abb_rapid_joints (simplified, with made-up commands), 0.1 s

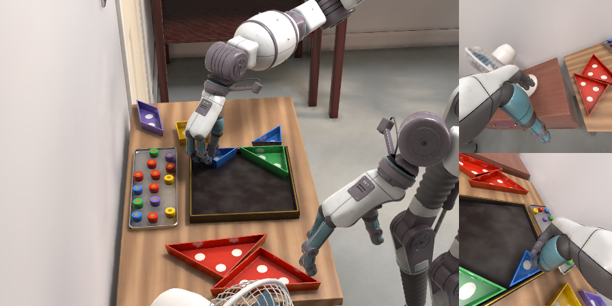R joints 21 44 -26 102 43 -61 3, 608 -290 38, -6 -3 -100, 91 41 -7, 0, tips 21 49 152, 30 67 154, 6 67 154. L joints 34 61 -32 123 41 -75 45, 591 317 247, 0 0 -100, -100 0 0, 119, tips 21 13 152, 30 -130 154, 6 -130 154. Torso joints 569. Base. Camera 1117 1041 1132, -31 -73 -61, -91 40 -1
T_ROB_R: MoveAbsJ [20.6,43.5,-26.1,102.2,43.0,-61.1,3.2], v10, fine, tool0;
T_ROB_R: g_MoveTo 0.0;
T_ROB_R: Set_thumb [21.4,49.0,152.3];
T_ROB_R: Set_index [29.5,66.6,153.6];
T_ROB_R: Set_middle [6.3,66.9,153.8];
T_ROB_L: MoveAbsJ [33.5,61.0,-32.1,122.5,41.1,-75.3,45.4], v10, fine, tool0;
T_ROB_L: g_MoveTo 119.0;
T_ROB_L: Set_thumb [21.4,13.5,151.9];
T_ROB_L: Set_index [29.9,-129.6,153.6];
T_ROB_L: Set_middle [5.8,-130.1,154.5];
Set_torso [569.0];
Set_base [0.0,0.0,0.0];

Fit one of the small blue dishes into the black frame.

T_ROB_R: MoveAbsJ [20.5,43.6,-26.1,102.1,43.0,-61.0,3.2], v10, fine, tool0;
T_ROB_R: Set_thumb [22.4,54.5,150.3];
T_ROB_R: Set_index [29.5,62.6,152.1];
T_ROB_R: Set_middle [6.3,64.4,152.8];
T_ROB_L: Set_thumb [21.3,13.5,151.9];
Set_base [0.1,-0.1,0.0];
